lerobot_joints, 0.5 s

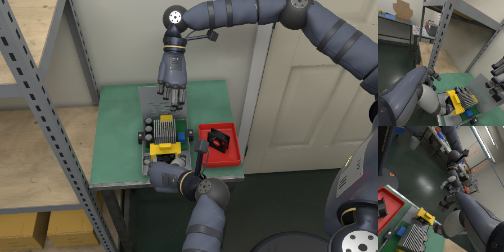R joints 105 17 -116 53 -21 79 78, 600 -44 243, 8 17 -98, -55 83 10, 35, tips 15 22 124, 24 71 125, 7 72 125, -10 40 66, -21 39 60. L joints 67 56 -80 131 16 -63 140, 540 113 204, 44 -69 -58, -85 -53 0, 47, tips 15 -4 124, 15 -89 125, 6 -43 74, -10 -40 66, -21 -39 60. Torso joints 660. Base. Camera 232 532 981, 30 -55 -78, -87 -49 0
{"right_j1.pos": 105.3, "right_j2.pos": 16.5, "right_j3.pos": -115.6, "right_j4.pos": 52.9, "right_j5.pos": -21.3, "right_j6.pos": 79.0, "right_j7.pos": 77.7, "right_grip.pos": 36, "right_thumb_x.pos": 15.0, "right_thumb_y.pos": 21.8, "right_thumb_z.pos": 124.1, "right_index_x.pos": 23.7, "right_index_y.pos": 71.4, "right_index_z.pos": 125.2, "right_middle_x.pos": 6.6, "right_middle_y.pos": 71.6, "right_middle_z.pos": 125.5, "right_ring_x.pos": -10.2, "right_ring_y.pos": 40.1, "right_ring_z.pos": 65.7, "right_little_x.pos": -21.1, "right_little_y.pos": 38.7, "right_little_z.pos": 59.7, "left_j1.pos": 66.8, "left_j2.pos": 56.4, "left_j3.pos": -80.2, "left_j4.pos": 130.9, "left_j5.pos": 16.1, "left_j6.pos": -62.9, "left_j7.pos": 139.7, "left_grip.pos": 49, "left_thumb_x.pos": 15.2, "left_thumb_y.pos": -3.9, "left_thumb_z.pos": 124.4, "left_index_x.pos": 15.1, "left_index_y.pos": -89.1, "left_index_z.pos": 125.2, "left_middle_x.pos": 6.4, "left_middle_y.pos": -43.2, "left_middle_z.pos": 73.8, "left_ring_x.pos": -9.8, "left_ring_y.pos": -40.5, "left_ring_z.pos": 65.7, "left_little_x.pos": -21.2, "left_little_y.pos": -38.8, "left_little_z.pos": 59.7, "t1.pos": 660.4, "forward.pos": 0.0, "left.pos": 0.0, "turn_left.pos": 0.0}

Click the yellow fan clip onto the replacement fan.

{"right_j1.pos": 105.3, "right_j2.pos": 16.5, "right_j3.pos": -115.6, "right_j4.pos": 52.9, "right_j5.pos": -21.3, "right_j6.pos": 79.0, "right_j7.pos": 77.7, "right_grip.pos": 36, "right_thumb_x.pos": 15.2, "right_thumb_y.pos": 21.5, "right_thumb_z.pos": 124.1, "right_index_x.pos": 23.7, "right_index_y.pos": 71.5, "right_index_z.pos": 125.1, "right_middle_x.pos": 6.6, "right_middle_y.pos": 71.6, "right_middle_z.pos": 125.4, "right_ring_x.pos": -10.3, "right_ring_y.pos": 40.0, "right_ring_z.pos": 65.7, "right_little_x.pos": -20.7, "right_little_y.pos": 38.8, "right_little_z.pos": 59.8, "left_j1.pos": 67.0, "left_j2.pos": 56.8, "left_j3.pos": -80.0, "left_j4.pos": 131.1, "left_j5.pos": 16.5, "left_j6.pos": -62.7, "left_j7.pos": 139.5, "left_grip.pos": 49, "left_thumb_x.pos": 15.2, "left_thumb_y.pos": -3.8, "left_thumb_z.pos": 124.4, "left_index_x.pos": 15.2, "left_index_y.pos": -89.3, "left_index_z.pos": 125.2, "left_middle_x.pos": 6.4, "left_middle_y.pos": -43.3, "left_middle_z.pos": 73.4, "left_ring_x.pos": -9.8, "left_ring_y.pos": -40.4, "left_ring_z.pos": 64.9, "left_little_x.pos": -20.9, "left_little_y.pos": -38.7, "left_little_z.pos": 59.7, "t1.pos": 660.4, "forward.pos": 0.0, "left.pos": 0.0, "turn_left.pos": 0.0}
